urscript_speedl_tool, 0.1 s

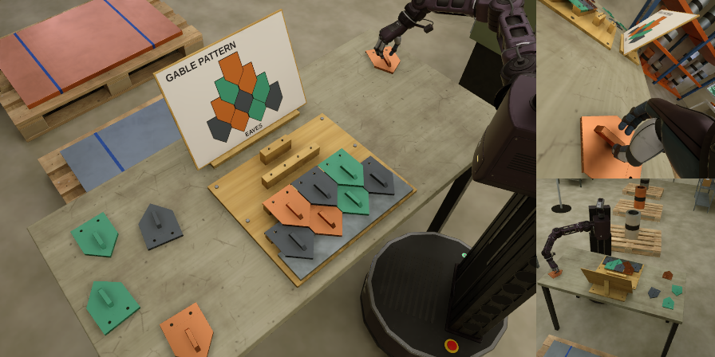R 395 1019 1264, 0 100 -1, -97 -1 -25, 22, tips 13 23 104, 20 56 105, 5 57 105, -9 34 55, -18 33 50. Base. Camera 1055, -2 81 58, 100 2 0

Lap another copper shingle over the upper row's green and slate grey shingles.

speedl(in_tool([-0.001, 0.001, 0.034, 0.00, 0.00, 0.00]), a=5)
rq_move(198)
set_thumb([0.000, 0.000, 0.000])
set_index([0.000, 0.000, 0.000])
set_middle([0.000, 0.000, 0.000])
set_ring([0.000, 0.000, 0.000])
set_little([0.000, 0.000, 0.000])
set_base([0.000, 0.000, 0.00])
